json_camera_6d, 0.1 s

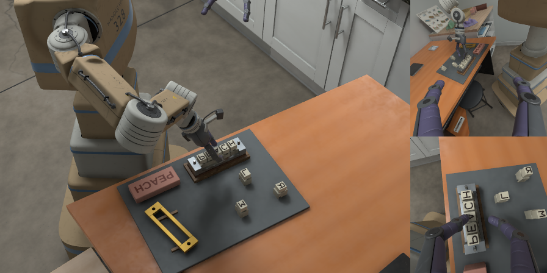R 32 38 1632, 45 47 76, 29 73 -62, 36, tips 0 -27 146, 0 26 146. L 61 -369 1728, -32 94 -7, -82 -24 51, 126, tips 0 75 146, 0 -74 147. Base. Camera 2137, -2 -63 -78
{"right": {"position": [0.032, 0.038, 1.632], "rotation": [0.845, -0.500, -0.190, 0.291, 0.729, -0.620], "gripper": 0.036, "thumb": [0.000, -0.027, 0.146], "index": [0.000, 0.026, 0.146]}, "left": {"position": [0.061, -0.369, 1.728], "rotation": [-0.467, -0.220, -0.856, -0.823, -0.244, 0.512], "gripper": 0.126, "thumb": [0.000, 0.075, 0.146], "index": [0.000, -0.074, 0.147]}, "base": [0.000, 0.000, 0.000]}

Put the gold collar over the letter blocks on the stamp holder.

{"right": {"position": [0.003, 0.070, 1.601], "rotation": [0.886, -0.334, -0.322, 0.054, 0.764, -0.643], "gripper": 0.063, "thumb": [0.000, -0.040, 0.146], "index": [0.000, 0.039, 0.146]}, "left": {"position": [0.060, -0.369, 1.728], "rotation": [-0.468, -0.219, -0.856, -0.824, -0.244, 0.512], "gripper": 0.126, "thumb": [0.000, 0.075, 0.146], "index": [0.000, -0.074, 0.147]}, "base": [0.000, 0.000, 0.000]}
